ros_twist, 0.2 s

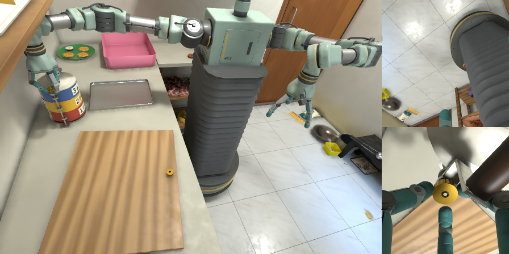R 205 -791 211, 0 1 -100, -23 97 1, 30, tips 0 -24 147, 20 12 147, -19 11 147. L 438 113 237, 0 0 -100, 0 -100 0, 142, tips 0 82 147, 71 -41 147, -71 -41 147. Base. Camera 987 -434 732, -70 20 -69, 18 98 10

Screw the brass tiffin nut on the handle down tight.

right_twist: {linear: {x: 0.009, y: -0.012, z: -0.002}, angular: {x: -0.03, y: -0.02, z: -1.55}}
right_gripper: {position: 0.007}
right_thumb: {thumb_x: 0.000, thumb_y: 0.040, thumb_z: -0.017}
right_index: {index_x: -0.049, index_y: -0.030, index_z: -0.025}
right_middle: {middle_x: 0.049, middle_y: -0.028, middle_z: -0.024}
left_twist: {linear: {x: 0.000, y: 0.000, z: 0.000}, angular: {x: 0.00, y: 0.00, z: 0.00}}
left_gripper: {position: 0.142}
left_thumb: {thumb_x: 0.000, thumb_y: 0.000, thumb_z: 0.000}
left_index: {index_x: 0.000, index_y: 0.000, index_z: 0.000}
left_middle: {middle_x: 0.000, middle_y: 0.000, middle_z: 0.000}
cmd_vel: {linear: {x: 0.000, y: 0.000}, angular: {z: 0.00}}
